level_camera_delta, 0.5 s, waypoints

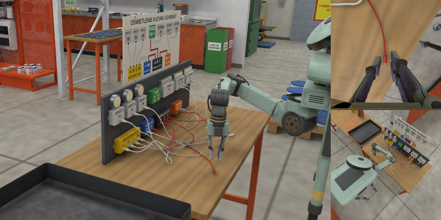R 227 657 1365, 0 100 -3, 100 0 -4, 22. Base. Camera 729, 1 32 95, 100 -3 0

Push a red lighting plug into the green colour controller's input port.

R502502492500497500500 B500500500
